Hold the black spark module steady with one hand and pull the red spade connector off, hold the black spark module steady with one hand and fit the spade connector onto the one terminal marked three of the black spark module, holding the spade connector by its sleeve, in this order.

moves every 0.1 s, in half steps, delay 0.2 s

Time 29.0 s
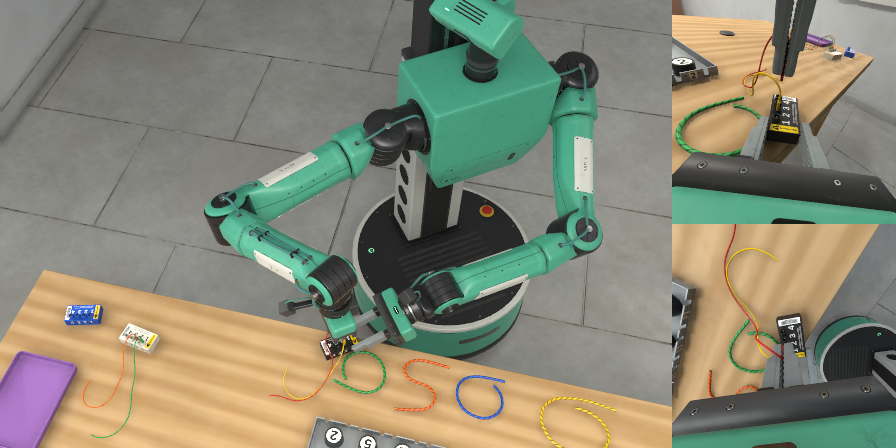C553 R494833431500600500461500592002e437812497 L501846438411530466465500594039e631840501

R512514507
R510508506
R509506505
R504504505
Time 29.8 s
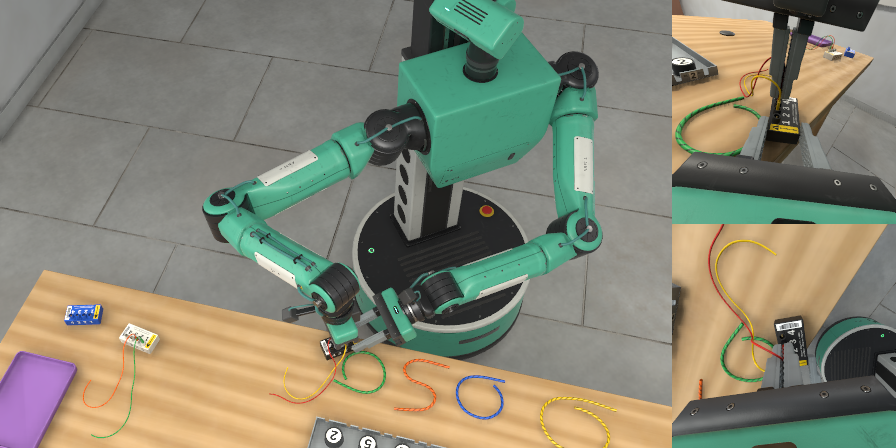C553 R496839432500600500461500592002e437812499 L501846438411530466465500594039e630840501

R502500501
R502502501
R501502503
R501502503
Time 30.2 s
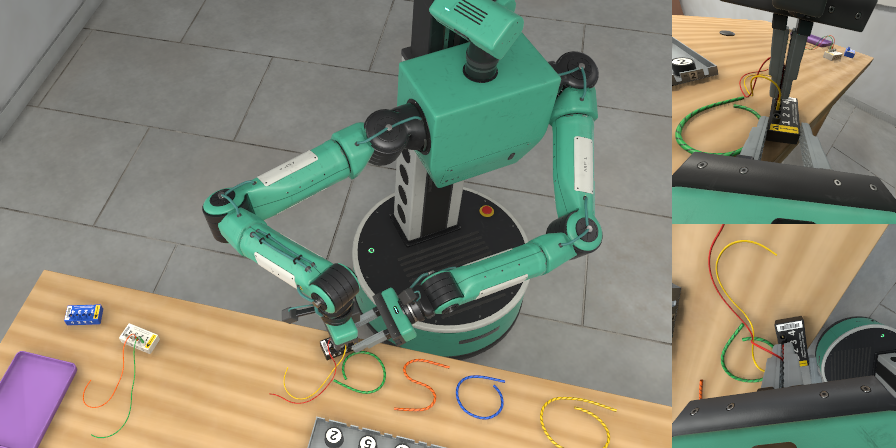C553 R496839432500600500461500592002e437812498 L501846438411530466465500594039e630840501

R501504503
R502504501
hold
hold
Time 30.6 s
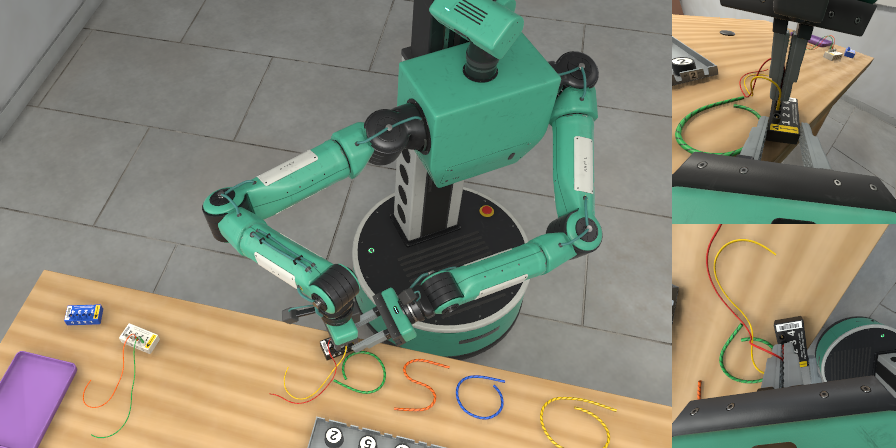C553 R496840432500600500461500592002e436812499 L501846438411530466465500594039e630840501

R500506500
R500510500
R500512500
R500516500
R500518500
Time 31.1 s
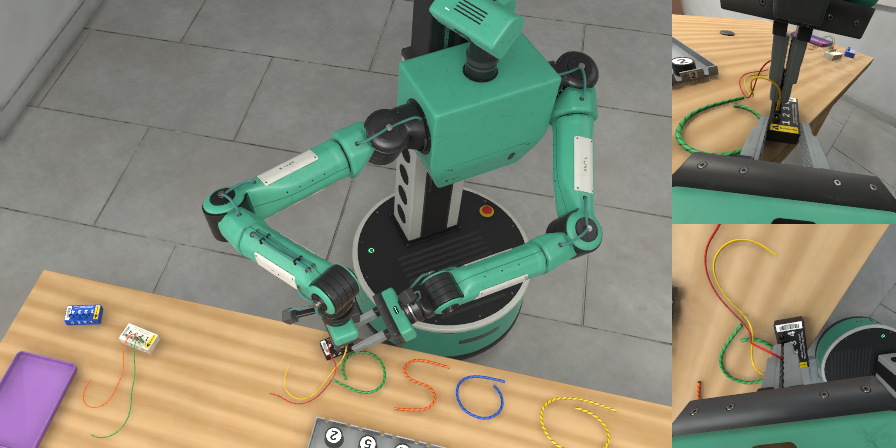C553 R496840432500600500461500592002e436812499 L501846438411530466465500594039e630840501

R500520500
hold
hold
R500508500
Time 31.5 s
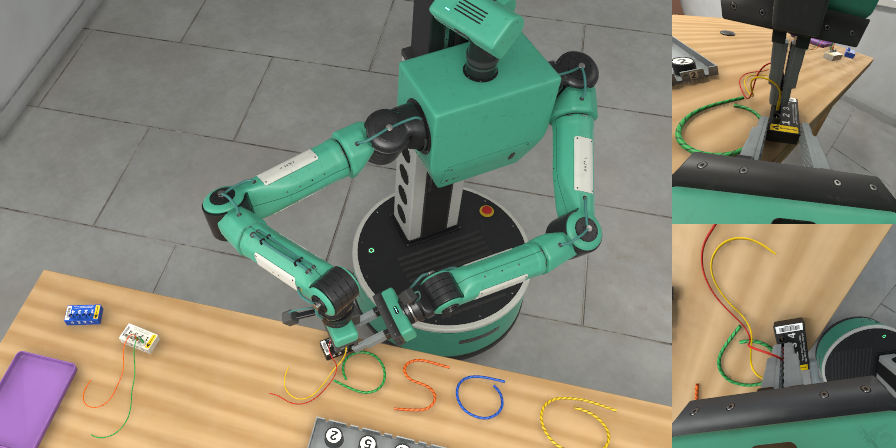C553 R496841432500600500461500592002e436812499 L501846438411530466465500594039e630841501

R500504500
R500500500
R500496500
hold
hold
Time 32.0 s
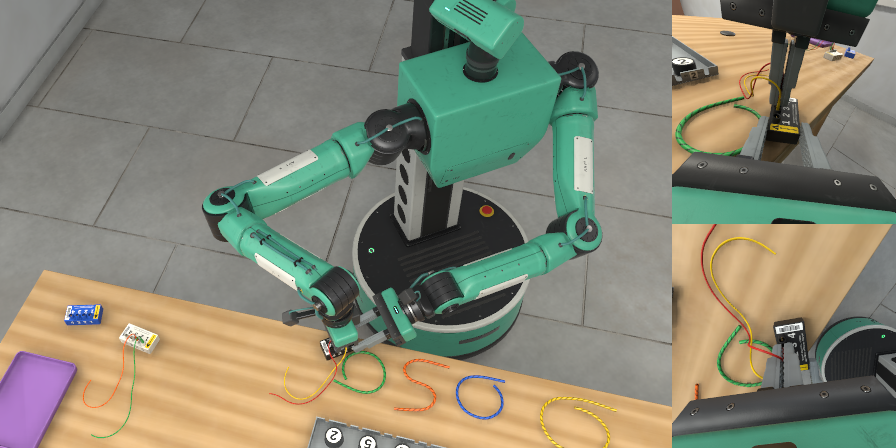C553 R496841432500600500461500592002e436812499 L501846438411530466465500594039e630841501

hold
R502496501499500502540
R502496501499500502540
R502496501500500500535
hold
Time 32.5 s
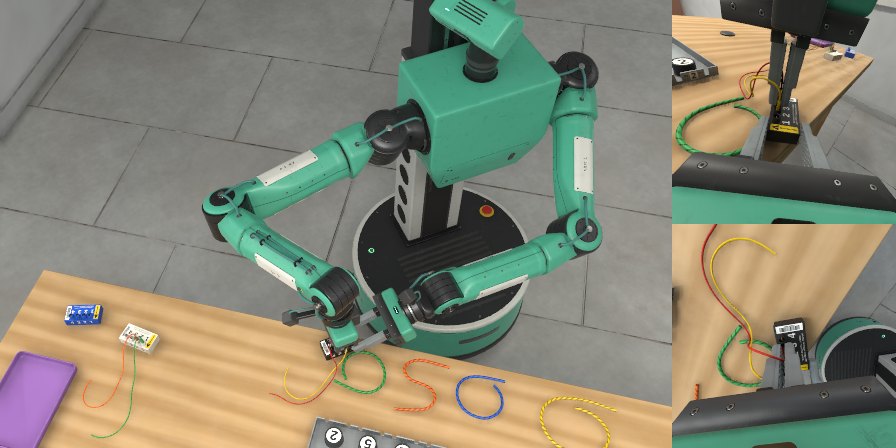C553 R496841432500600500461500592026e436812499 L501846438411530466465500594039e630841501

hold
R501498503
R497500505 L502504504501500498517
R493500512 L502502504
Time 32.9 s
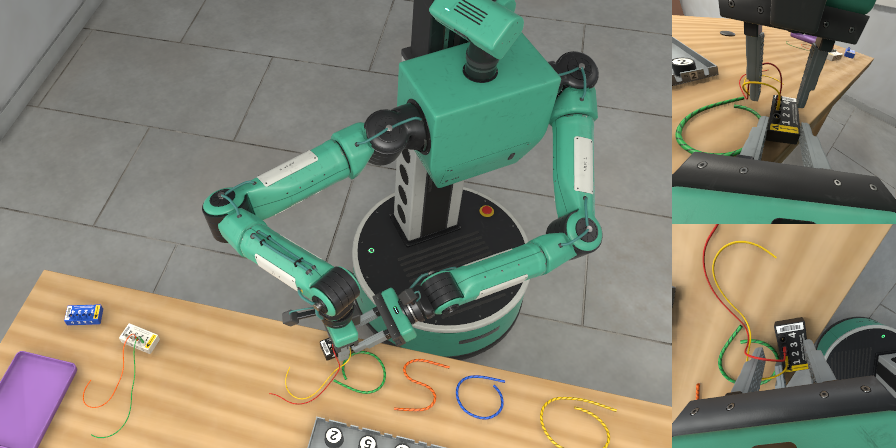C553 R496841432500600500461500592050e436812499 L501846438411530466465500594039e630841501

R492506514 L502500504
R493518512 L502496501
R496524507 L506494501
R500522504 L512490507
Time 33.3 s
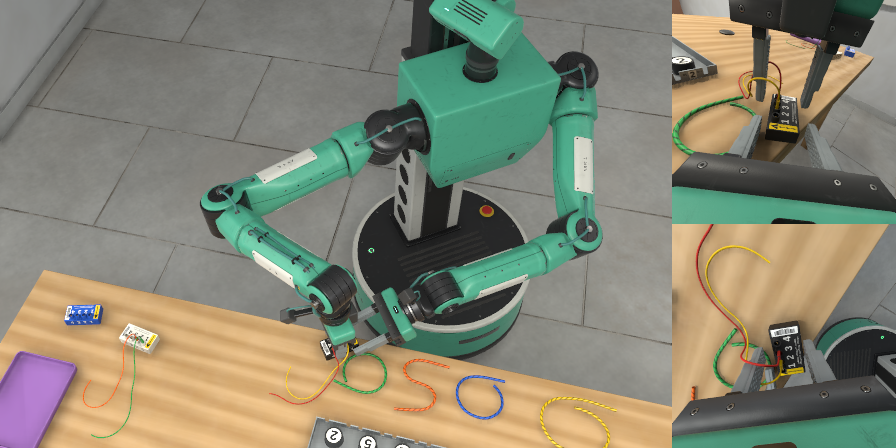C553 R494843434500600500461500592050e435811502 L501846438411530466465500594056e631840501

R501514503500500500460 L522486511
R501504503500500500460 L528482515
R501498503499500502461 L539478517500500500511
L544472520e546490498
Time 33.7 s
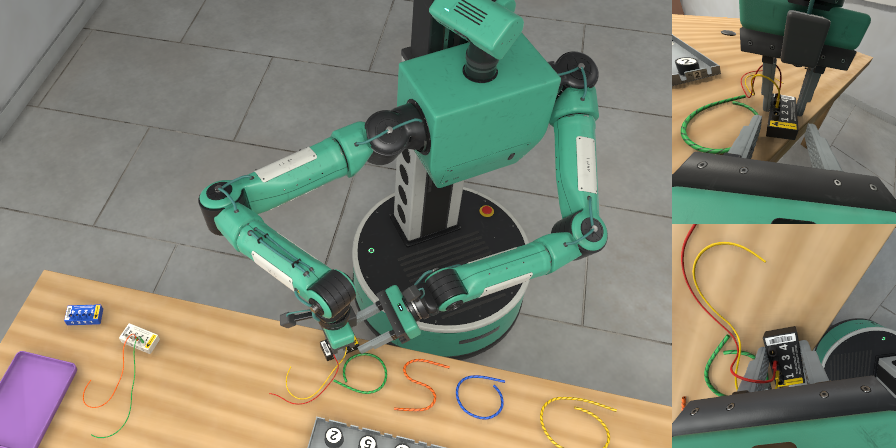C553 R494847434500600500461500592039e434811503 L505844439411531466465500594056e635840501

L552464522500500500523e555486498
L562456526
L563456527500500500511
R501498503500500500500 L557460525
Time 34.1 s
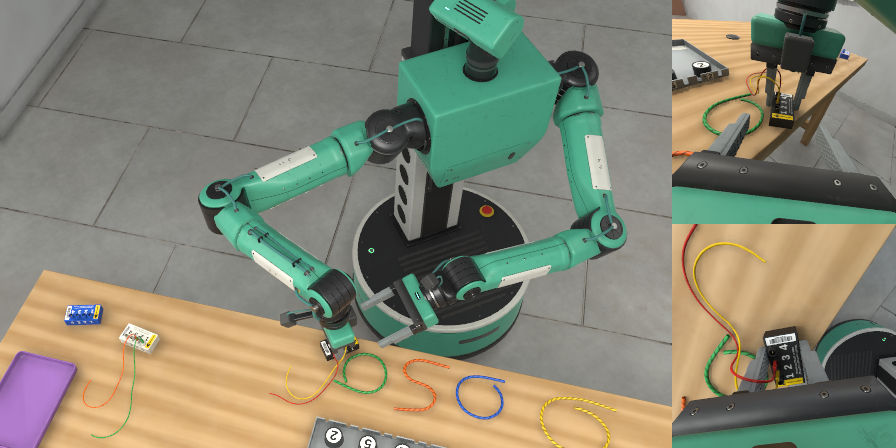C553 R494847434500600500461500592039e434810503 L515837444411531466464500593085e647838501

L541468521500500500504
L528480512
L514488508
hold
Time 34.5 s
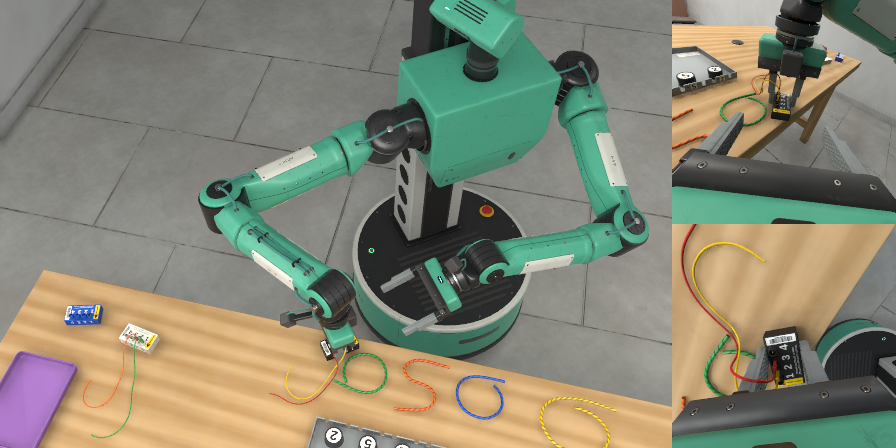C553 R494847434500600500461500592039e434810503 L525831447411531466464500593100e656836501

hold
hold
hold
R496492502
R489482503500502500500
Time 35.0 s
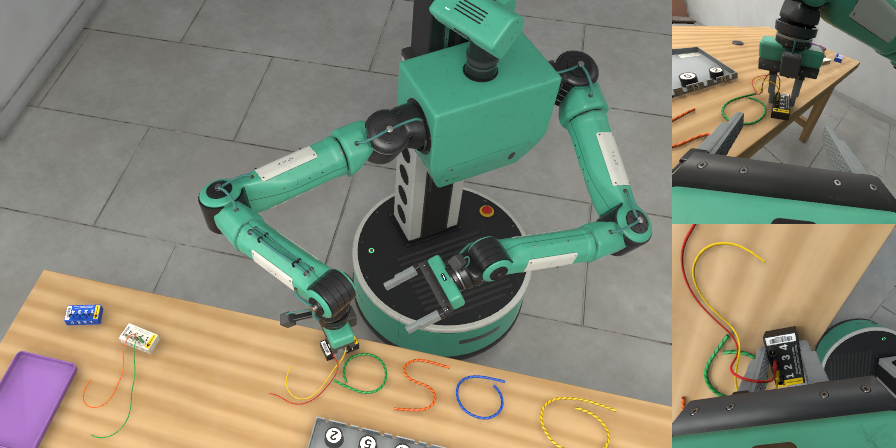C553 R494847434500600500461500592039e434810503 L525830448411531466464499593100e657836501

R477466500497508501500 L502498504
R465452495495514501500 L502498504
R451440489493524500500
R438432483492532502500
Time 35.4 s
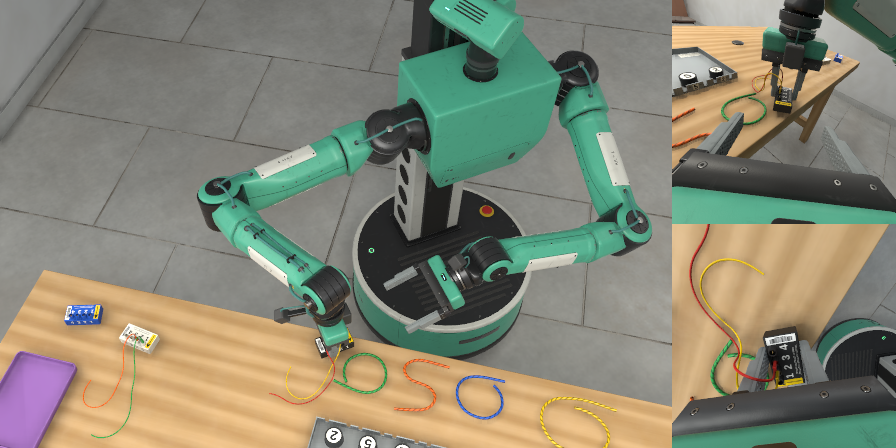C553 R489841434499600499466501594039e433808505 L525830448411531466464499593100e657836502

R430426481490536501500
R428426480490536501500
R425424480490536501500
R430426481490534501500
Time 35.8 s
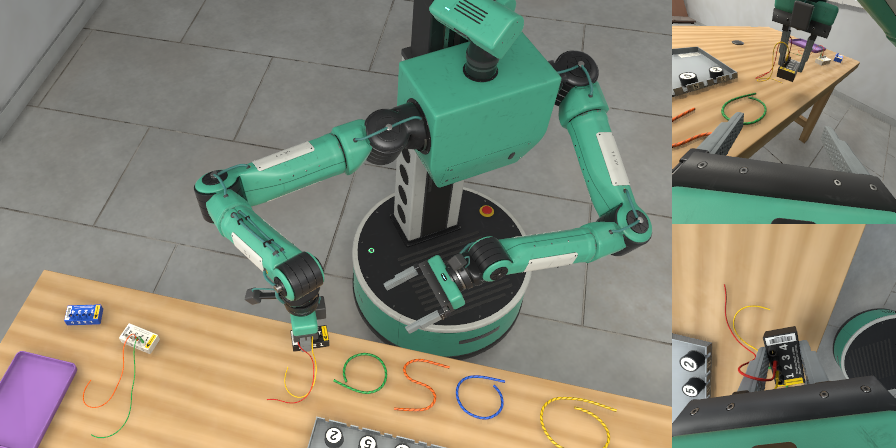C553 R475827429498600493490507599039e431806508 L525830448411531466464499593100e657836502

R446444486490526501500
R462464489493520503500
R470474491495516501500
R472476492496514500500
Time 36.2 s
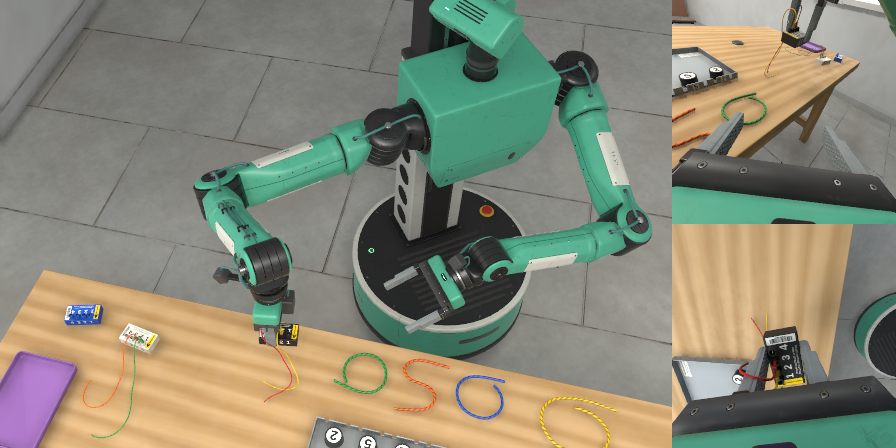C553 R463815425496599487510513599039e432806507 L525830448411531466464499593100e657836502

R471476494496512500500e503496495
R469476490496514502500e503492495 Le498498499
R463476487495516501500e504490493
R458474484495518501500e504490493 Le498500499
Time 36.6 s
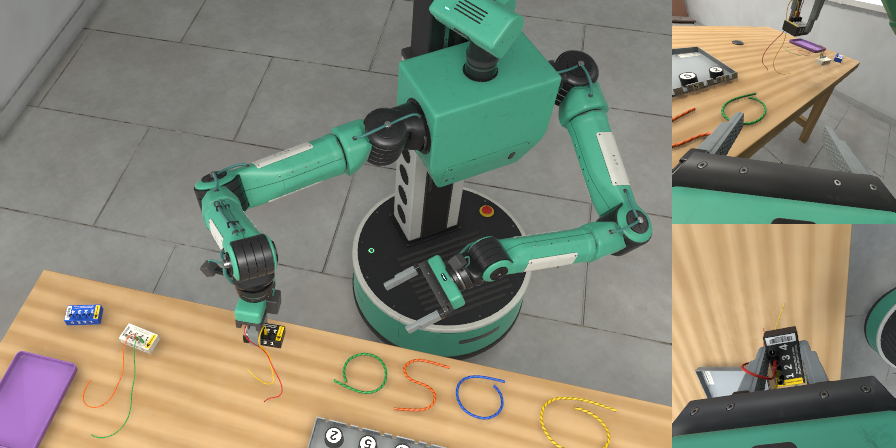C553 R457811423495599485519515597039e432805506 L525830448411531466464499593100e657836502

R456476485495518501500e504490493 Le498500499
R445474478493522503500e509492489
R425472469491530504500e514490481
R410476459491534506500e516488474
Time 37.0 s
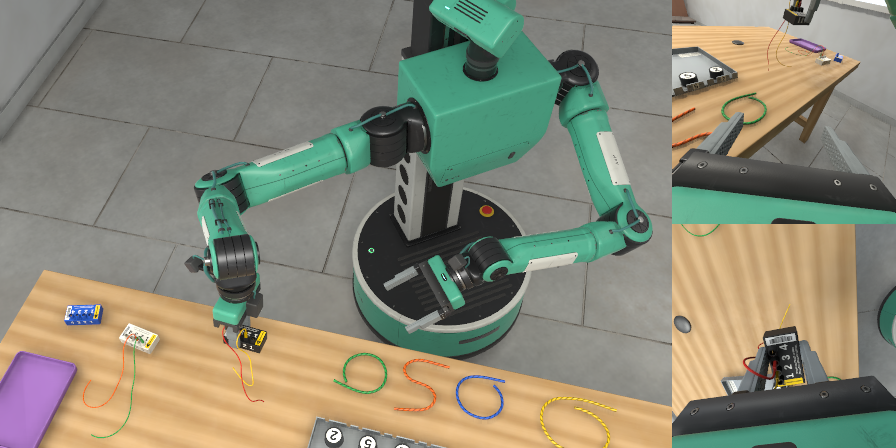C553 R447806419492598482532519593039e433803505 L525830448411531466464499593100e657836502

R403482455490536508500
R402488454489536510500
R400492453487534511500
R403492452487532511500
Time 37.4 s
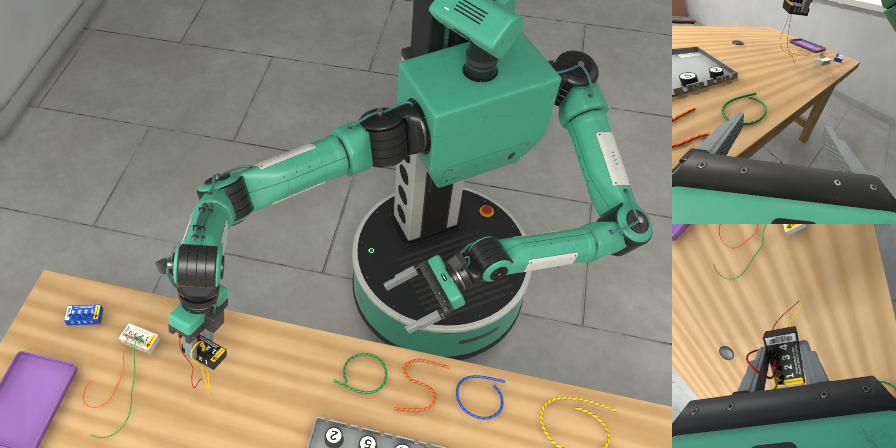C553 R427803409483596480554526580039e436800499 L525830448411531466464499593100e657836501

R404492453487532511500
R417492459488530509500
R431494467489524507500
R449494476491516506500
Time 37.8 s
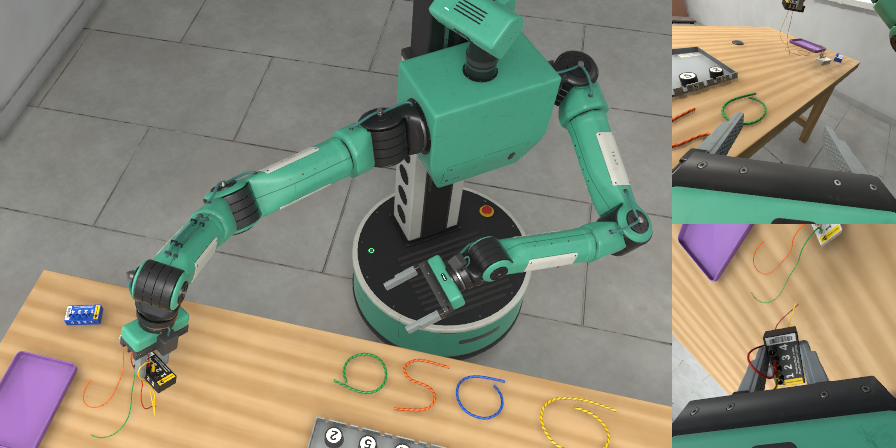C553 R407802399473593477569536564039e442797491 L525830448411531466464499593100e657836502

R467496485492510505500e517484480
R485496493496506502500e511488493
R496496500
hold
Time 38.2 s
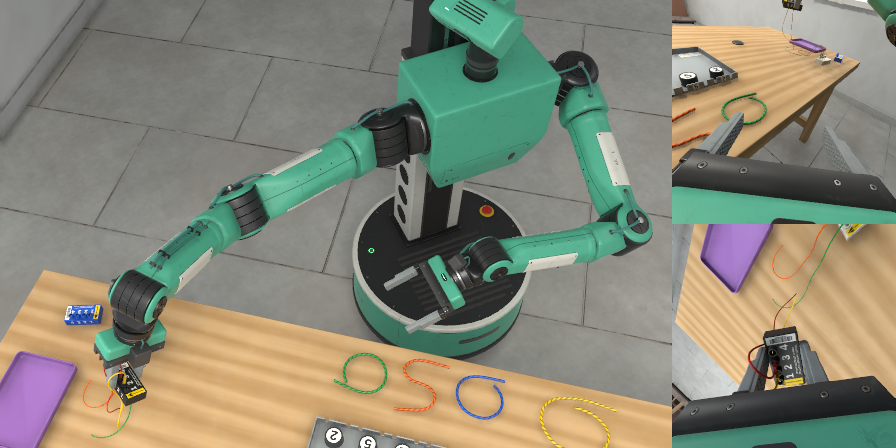C553 R399802395468592476573540555039e446793487 L525830448411531466464499593100e657836502

hold
hold
hold
hold
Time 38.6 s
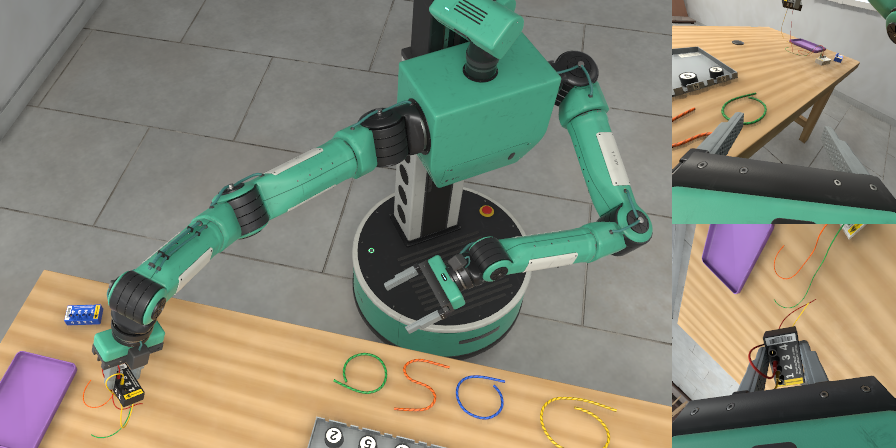C553 R399801395468592476573540555039e446793487 L525830448411531466464499593100e657836502

hold
hold
hold
hold
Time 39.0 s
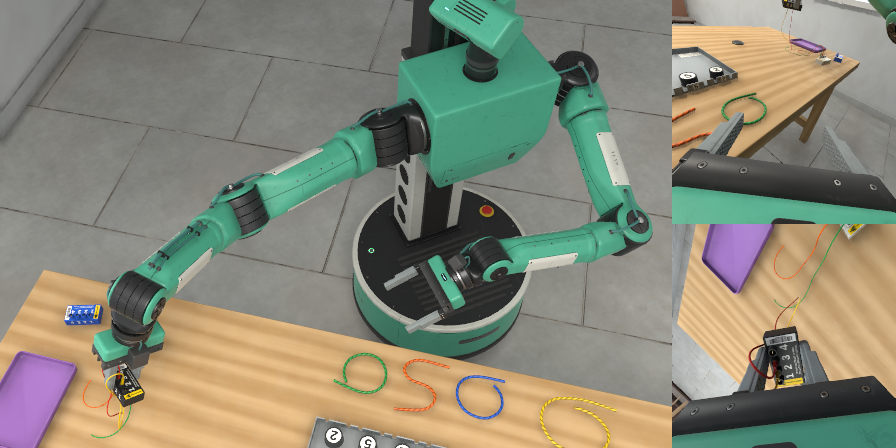C553 R399801395468592476573540555039e446793487 L525830448411531466464499593100e657836502

hold
hold
hold
hold
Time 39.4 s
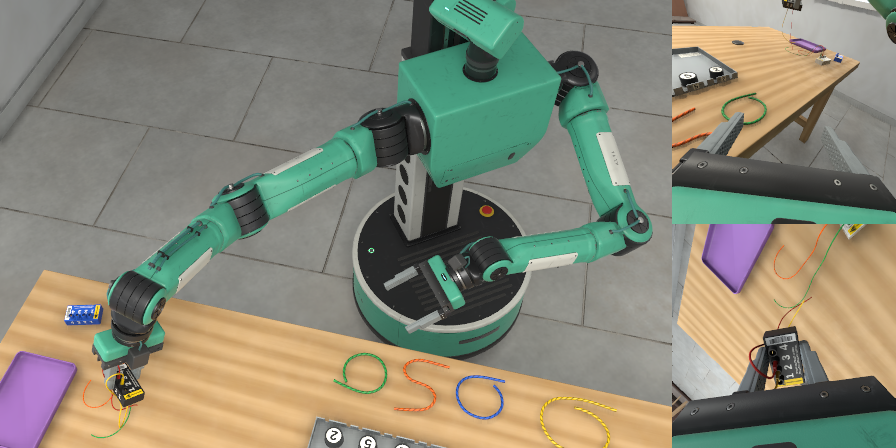C553 R399801395468592476573540555039e446793487 L525830448411531466464499593100e657836502

hold
hold
hold
hold
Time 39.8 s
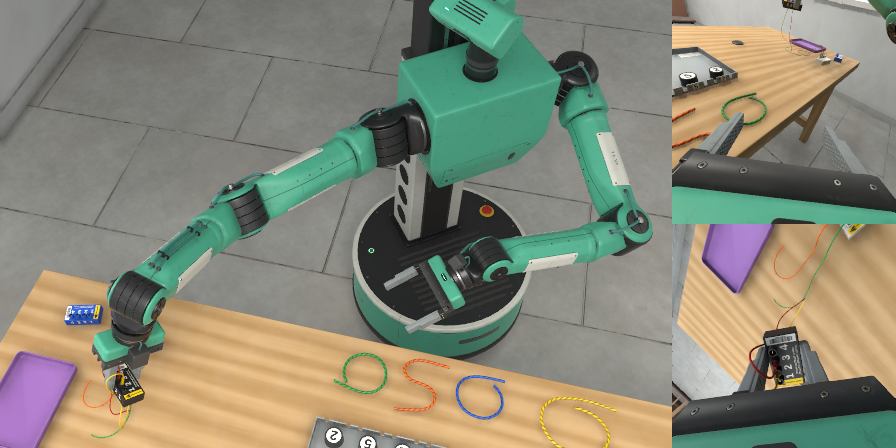C553 R399801395468592476573540555039e446793487 L525830448411531466464499593100e657836502

hold
hold
hold
hold
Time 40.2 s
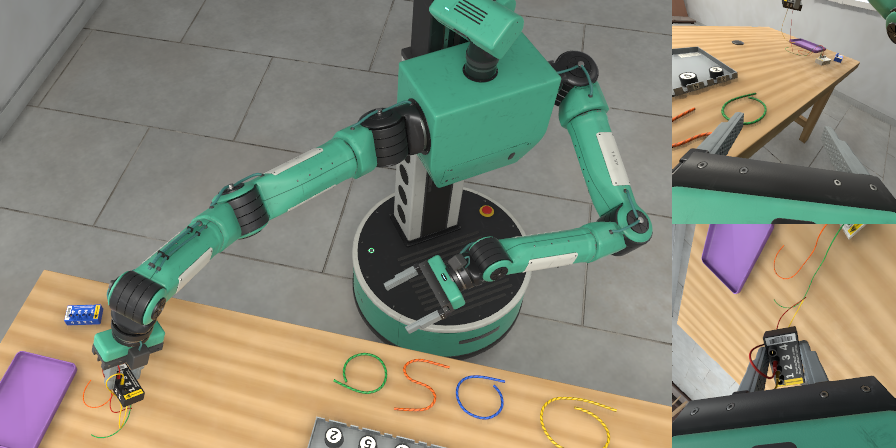C553 R399801395468592476573540555039e446793487 L525830448411531466464499593100e657836502

hold
hold
hold
hold
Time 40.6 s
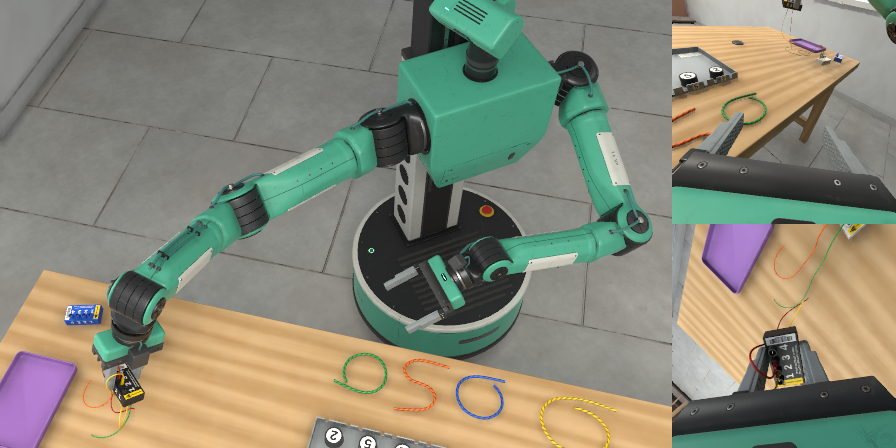C553 R399801395468592476573540555039e446793487 L525830448411531466464499593100e657836502

hold
hold
hold
hold
